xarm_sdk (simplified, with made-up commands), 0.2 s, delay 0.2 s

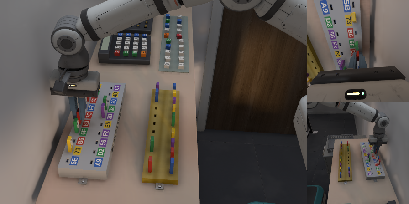R 754 79 31, 1 0 -100, 100 5 1, 7. Camera 498 773 636, 8 -78 -62, -99 -12 3
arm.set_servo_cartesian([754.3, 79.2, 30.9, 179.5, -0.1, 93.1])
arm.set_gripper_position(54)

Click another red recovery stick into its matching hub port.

arm.set_servo_cartesian([753.4, 79.3, 14.6, 179.7, 0.0, 93.2])
arm.set_gripper_position(0)
